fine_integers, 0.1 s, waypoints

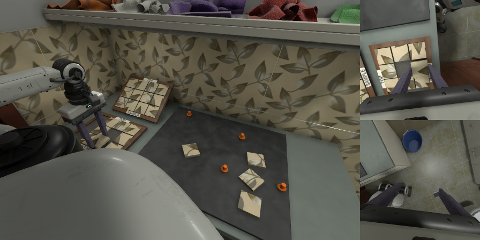R 419 -336 219, 0 0 -100, 0 -100 0, 128. L 107 606 47, 0 0 -100, -86 -50 0, 55. Base. Head 56 38. Camera 118 72 476, 44 65 -62, 83 -56 0
41932,-33603,21946,-31407,35,9,12800,10731,60617,4700,-27248,15633,28,5530,0,0,0,9780,6625

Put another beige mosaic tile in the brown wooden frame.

41935,-33598,21942,-31408,34,4,12800,10731,60617,4200,-27326,15525,102,4741,-7,1,1,9742,6634
